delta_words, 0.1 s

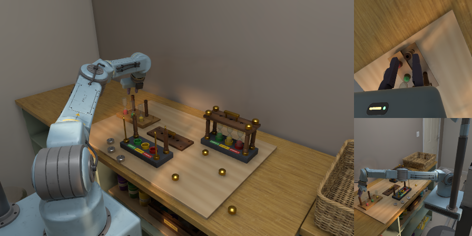R -217 483 1263, -25 87 43, 88 1 48, 31. Base. Camera 614, 0 45 89, 100 1 0

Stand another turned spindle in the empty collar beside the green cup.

R left 2 down 20 near 1 tipaway 0 B500500500
